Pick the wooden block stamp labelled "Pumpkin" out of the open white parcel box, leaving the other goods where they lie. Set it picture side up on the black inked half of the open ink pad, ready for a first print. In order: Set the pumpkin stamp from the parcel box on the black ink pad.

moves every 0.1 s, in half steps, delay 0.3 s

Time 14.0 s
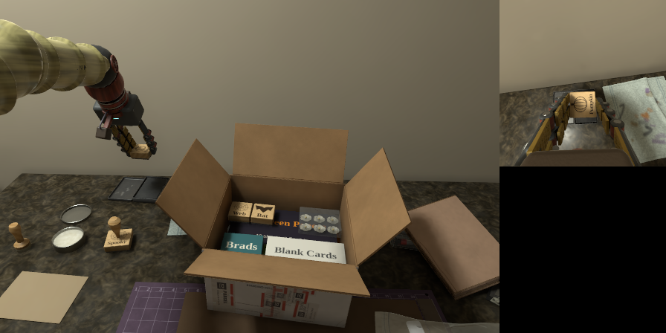C531 R426611450506589545599500488049e429528315

R501520493e499554503
R501526493e498562505
R501532493e498564505
R500528496e498560505
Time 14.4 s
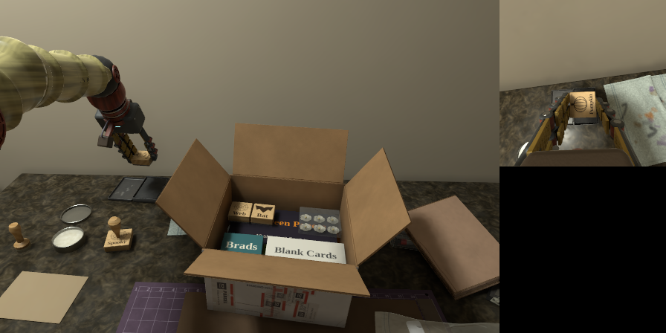C531 R426614450506589545599500488049e429531315

R499518494e498552505
R499518494e497552504
R501518493e497552504
R501520493e500552504
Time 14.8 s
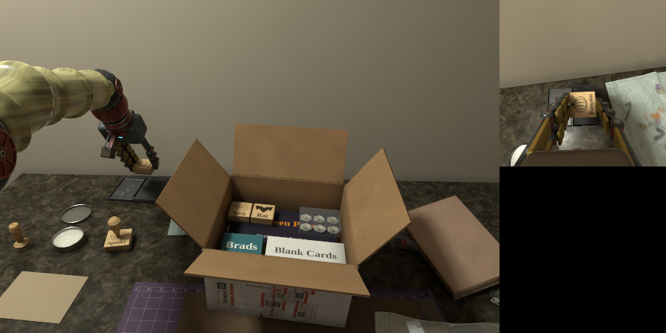C531 R426621450506589545599500488049e429538315

R501520493e500552504
R501526493e498556505
R500520496e498556505
R500508496e499544503
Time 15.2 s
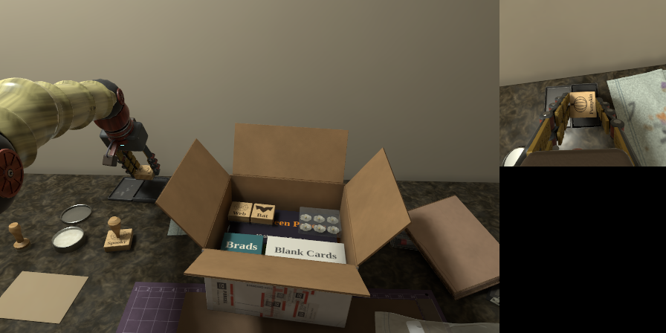C531 R426627450506589545599500488049e429545315

Re499534503
Re499528503
hold
R501496493e497528504
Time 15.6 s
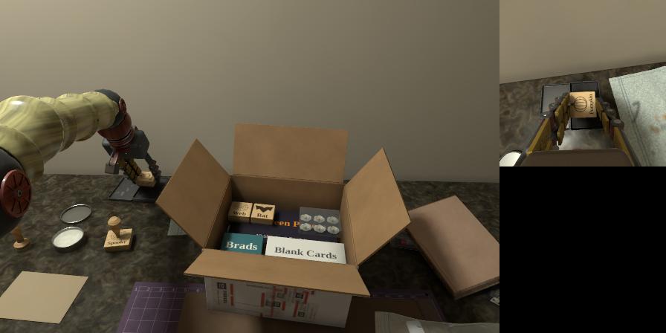C531 R426631450506589545599500488049e429549315

hold
R503502494500498500500
R508510498
R511516499500498500500
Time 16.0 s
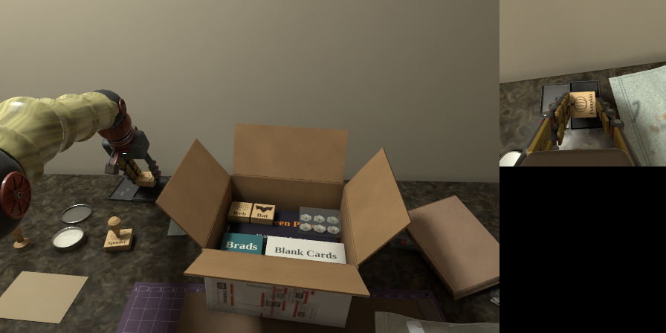C531 R426631450506589545599500488049e429549315

R505516497
R502506495
R501502493
R501500493
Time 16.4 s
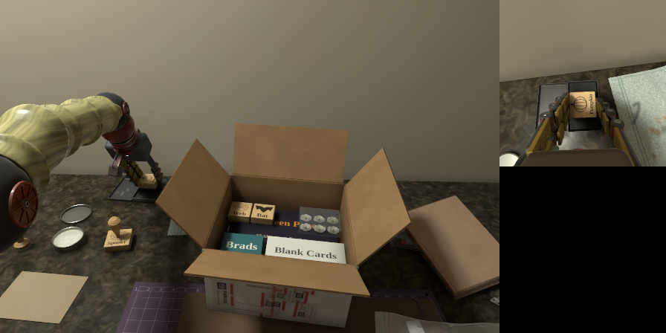C531 R427634451505589545599500489049e430553316

hold
hold
hold
hold
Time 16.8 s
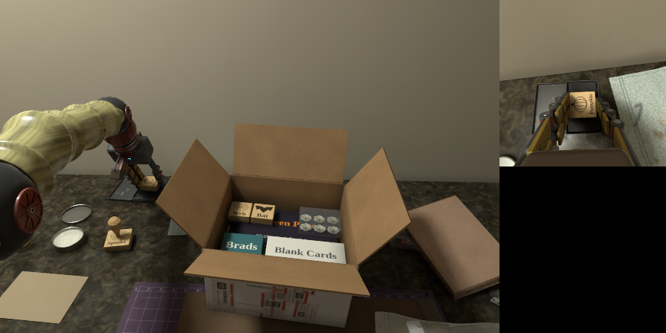C531 R428635451505589545599500489049e430554316

R501496493500500500510
R501496493500500500509
hold
hold
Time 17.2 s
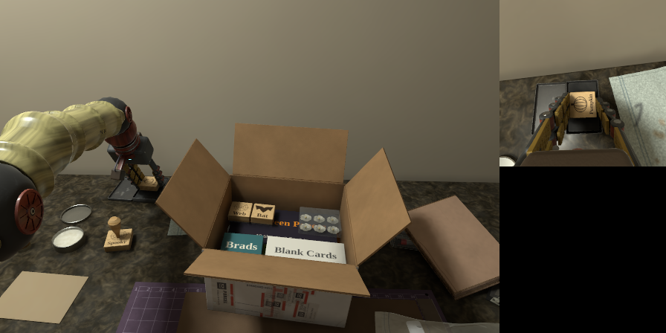C531 R428635451505589545599500489049e430555316

hold
hold
hold
hold
